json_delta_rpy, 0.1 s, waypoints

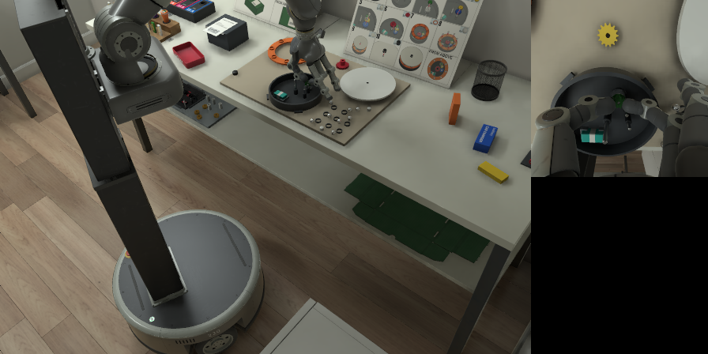R 606 50 882, 2 -3 -100, 41 -91 4, 9, tips 0 -18 157, 30 97 175, 0 14 160, -30 106 171. Base. Camera -29 -1152 1847, 24 65 -72, 90 -43 -9

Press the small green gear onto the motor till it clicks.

{"arm": {"position": {"x": -0.1, "y": -0.6, "z": -14.2}, "rotation": {"roll": 0.1, "pitch": 0.2, "yaw": -0.6}, "grip": 0.00, "thumb": {"thumb_x": 0.0, "thumb_y": 15.2, "thumb_z": -8.4}, "index": {"index_x": 0.0, "index_y": -1.0, "index_z": 0.7}, "middle": {"middle_x": 0.0, "middle_y": -24.8, "middle_z": -14.3}, "ring": {"ring_x": 0.0, "ring_y": 2.8, "ring_z": -1.6}}}
